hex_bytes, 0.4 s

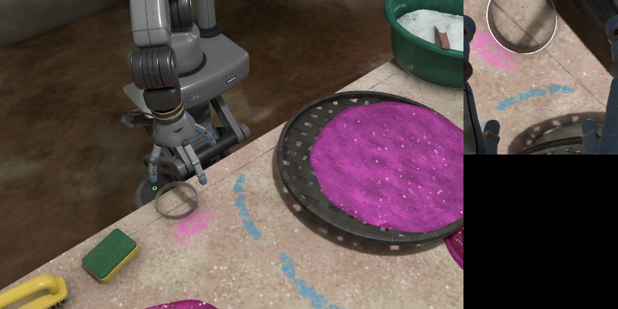R -131 616 540, 6 100 0, 80 -5 60, 126, tips 0 -73 123, 72 0 123, 0 72 123, -72 0 123. Camera 742, -4 75 66, 100 5 0

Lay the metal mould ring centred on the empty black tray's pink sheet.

8926219FB800800800000800800800800800800800800800800800800
